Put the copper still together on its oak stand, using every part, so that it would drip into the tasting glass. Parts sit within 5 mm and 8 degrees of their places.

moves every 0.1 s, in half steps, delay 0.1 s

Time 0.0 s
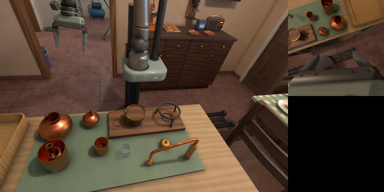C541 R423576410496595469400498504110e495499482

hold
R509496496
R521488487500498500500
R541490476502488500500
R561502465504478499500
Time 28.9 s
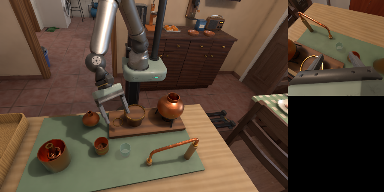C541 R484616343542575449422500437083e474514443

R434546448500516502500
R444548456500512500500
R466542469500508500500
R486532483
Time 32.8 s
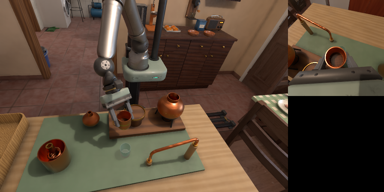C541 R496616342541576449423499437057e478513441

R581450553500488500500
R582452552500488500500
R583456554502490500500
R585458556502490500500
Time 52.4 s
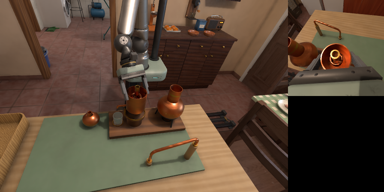C541 R504604366534573441413500450089e494501467

hold
R500498500
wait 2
R500500500
R500504500
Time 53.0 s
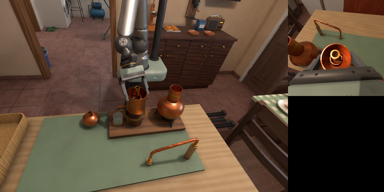C541 R504605366535573441414500450089e493501467

R500508500
R500510500
R500508500
R502508501
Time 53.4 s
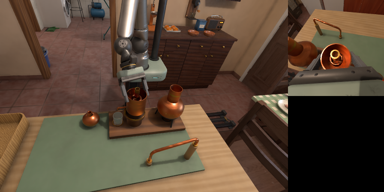C541 R504607366535573441414500450089e493501466

R502508501
R500508500
R498508500
R499510502500500502500
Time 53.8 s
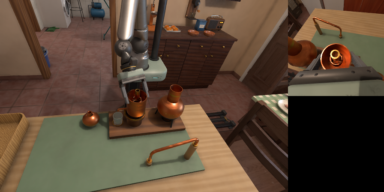C541 R504609366535573441414500450089e492502464

R500508502
R500508500
R500508500
R500508500
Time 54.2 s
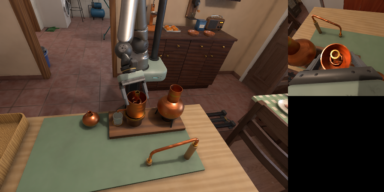C541 R504612366534574441414500450089e490503462

R500506500
hold
hold
hold
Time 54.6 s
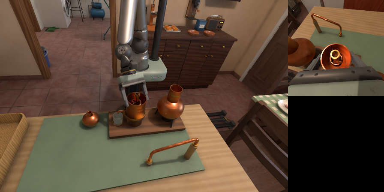C541 R504613366534573441414500450089e490503461

R500500500500500500520
hold
hold
hold
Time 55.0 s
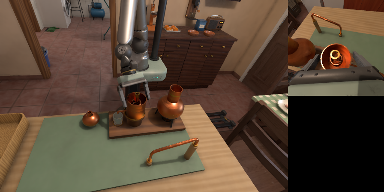C541 R504613366534573441414500450109e490503461

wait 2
R497484505
R494464510
R487446515
R476438518
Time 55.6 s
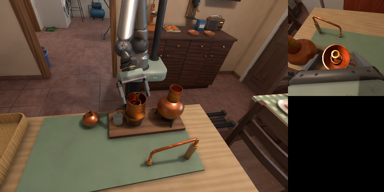C541 R503606368534573441414500450109e494501468

R457450517
R439472513502498500500
R419498505
R405516500502498501500
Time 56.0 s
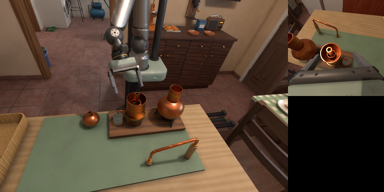C541 R492598371534574442414500449109e496500473

R404530496
R406538496502498501500
R408544495e435520460
R410546493502500501500
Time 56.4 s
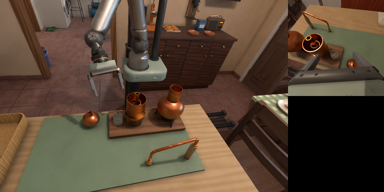C541 R471605370535575444415500448109e486502465

R412550492502500501500
R420556492500498502500
R436564489500498502500
R452566489
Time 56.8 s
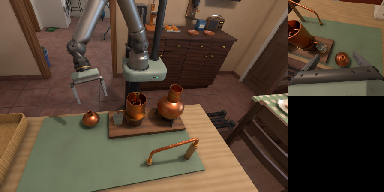C541 R452618369535576445415500447109e471509456

R475554490
R492536494
R501518496
hold
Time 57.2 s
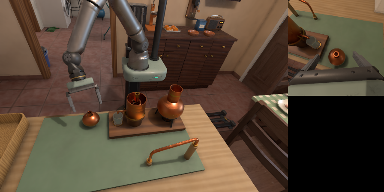C541 R447628367535576445415500447109e461516449

hold
hold
hold
R501514498
R504532493
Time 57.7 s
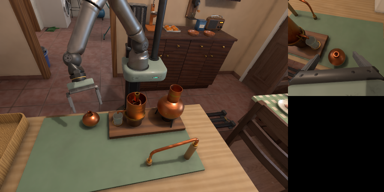C541 R448629366534576445415500447109e461516449

R505550488
R507558488
R508554490
R506542492
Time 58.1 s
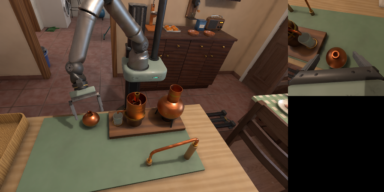C541 R449640364535576445415500447109e456522444

R505532495
R503524495e484516494
R501516496e487512497
R501510498e493508498
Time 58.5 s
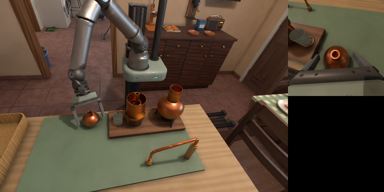C541 R450647363534576445415500447109e452527441

R502506500e497504497
Re500502498
hold
hold
R500500500502500500462
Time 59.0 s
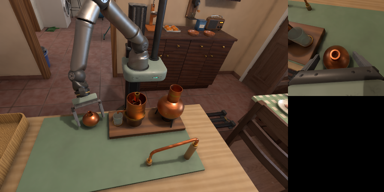C541 R450648363534576445415500447109e451528441

hold
hold
hold
hold
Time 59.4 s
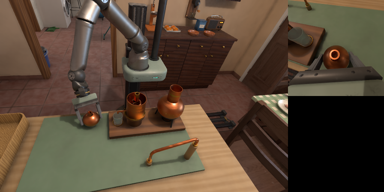C541 R450648363535577446415501447082e451528440

hold
R500484500
R501464504
R511440512498498500500
R522422522500496500500
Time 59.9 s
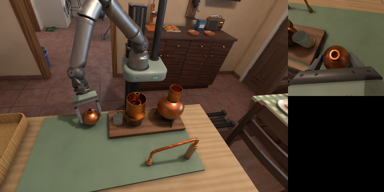C541 R450642363535577446415500447082e454525442

R535414533500494500500
R547416540500492500500
R555420542500490500500
R563426540500490500500
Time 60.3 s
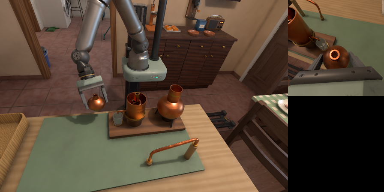C541 R459624371537577447418500443082e466513452

R571430539502490500500
R576434535502490500500
R580438532500490500500
R583442529500490498500
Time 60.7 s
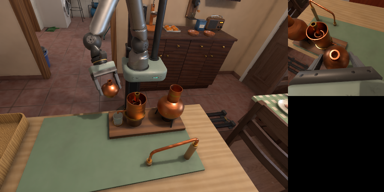C541 R477607380540577451423500436082e487502468

R589444526500490498500
R590448522500490500500
R592452517500490500500
R595454512500492500500
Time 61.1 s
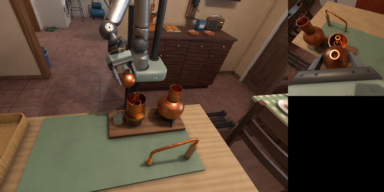C541 R495596384544577453427500431082e497499478

R596458508500492500500
R597460503500490498500
R598464495500490498500
R599470491500490500500e519500512
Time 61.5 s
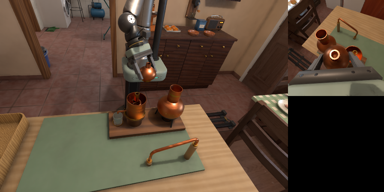C541 R517587386547577457432500427082e507498488

R601476484500490500500
R599484476500492500500
R590496470500494498500
R578508465500494498500
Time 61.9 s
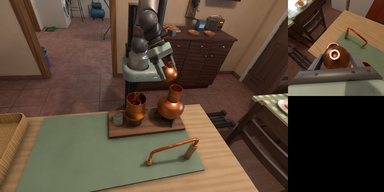C541 R542583381550577460438500422082e507498485

R549520472
R523524484
R507514496
hold
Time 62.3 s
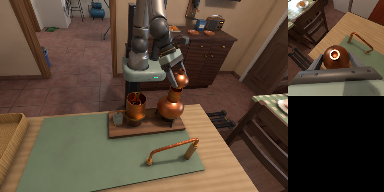C541 R549587377551577461439500421082e504499478

R498500500
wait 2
R500502500
R500506500
R500510500
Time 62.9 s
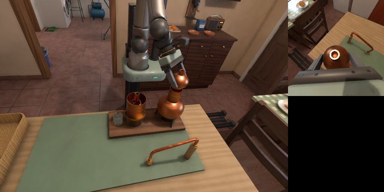C541 R549588376551577461439500421082e503499477

R500510500
R500510498
R500510500
R500510500
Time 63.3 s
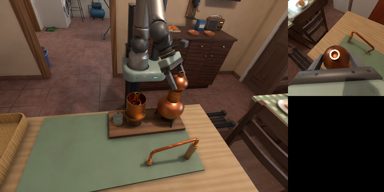C541 R549590376551577461439500421082e503499475

R500510500
R498510500
R500510500
R500508500
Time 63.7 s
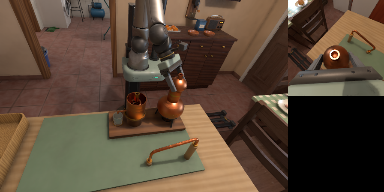C541 R549592376551577461439500421082e502499474

hold
R499502502500500502500
hold
R500502500
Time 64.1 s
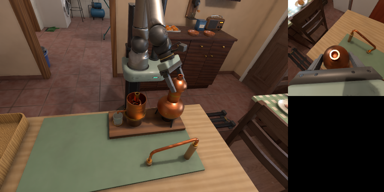C541 R549593376551577461439500421082e502499473

hold
R500500500500500500500
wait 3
R500500500500500500519
hold
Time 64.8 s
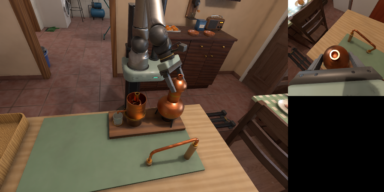C541 R549593376551577461439501421082e502499473

hold
hold
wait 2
R497482503
R493462504
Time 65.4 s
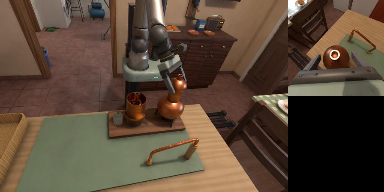C541 R549593376551577461439501421101e502499475

R496440499499496504500
R499424486496492507500
R506424464492484510500
R509438442491476513460
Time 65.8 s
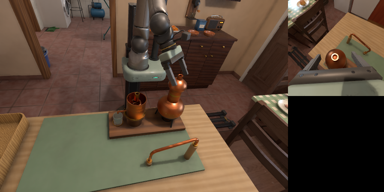C541 R548580375550578462441497419101e505498480

R503470419489474513460
R495500409486474512460
R488532408486472512484
R483554413484472512500
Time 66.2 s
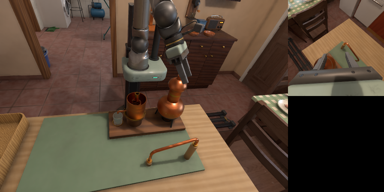C541 R548573359549580464459485410057e498501464

R479566421480472509500
R479574429479470507500e455546414
R478582435479470507500e449552418
R480586443479472505500e451556423
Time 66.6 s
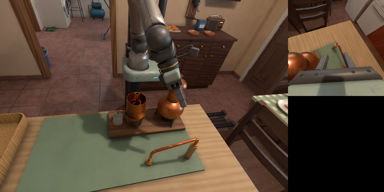C541 R544587341551579465482470406050e489510443

R486584452480474503500e455558431
R490578457484478502500e461560439
R497560470490486500500e475546455
R502538483e489528472
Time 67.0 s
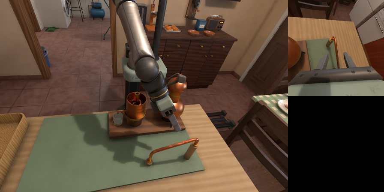C541 R541606329556575465502457410050e479523427

R502518493498500500500
hold
hold
hold
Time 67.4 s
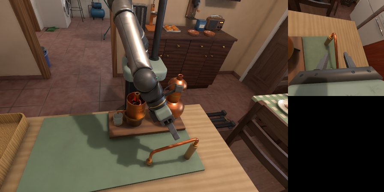C541 R541611327556575465504455411050e478527423

hold
R506516490
R512532483
R515544478
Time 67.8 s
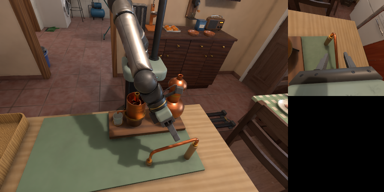C541 R542614326556575465504455411050e478528422

R513542478
R512538483
R509528486
R506518490
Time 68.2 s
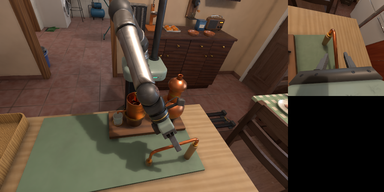C541 R545623321556575465504455411050e480536414

R502512493
R501506498
hold
hold
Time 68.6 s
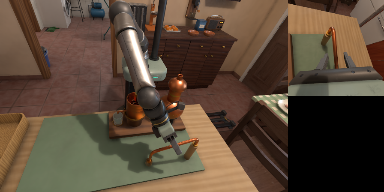C541 R546625320556575465504455411050e481537413

hold
R500498500500500500460
R500498500500500500460
R500500500500500500460
R500500500500500500489
